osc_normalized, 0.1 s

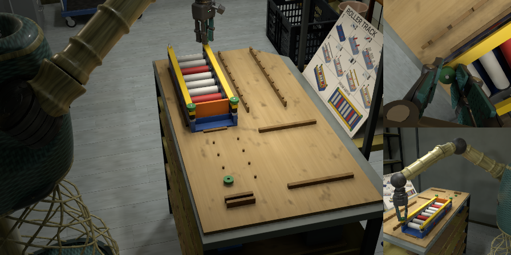R 810 234 120, 0 0 -100, -93 -38 0, 25. Base. Camera 11 -1339 989, 33 73 -60, 89 -45 -5

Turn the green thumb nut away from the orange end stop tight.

[0.000, 0.000, 0.000, 0.000, 0.000, 0.000, 0.36, 0.000, 0.000, 0.000]
